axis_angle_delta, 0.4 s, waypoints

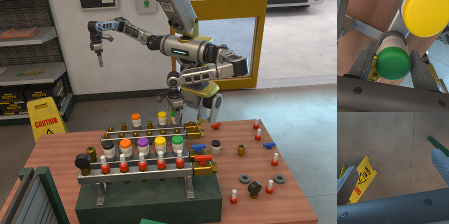R 320 -440 1099, 0 0 -100, 65 76 0, 110. L 435 183 972, 0 0 -100, -59 -80 0, 50. Base. Camera 1384 872 1759, -67 -51 -54, -58 81 -5

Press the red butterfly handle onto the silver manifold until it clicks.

right position: 0.0 0.0 0.0; rotation: -0.63 0.30 0.71 0.7
left position: 0.0 0.0 1.5; rotation: 0.19 0.07 0.98 0.9
base: 0.0 0.0 0.0
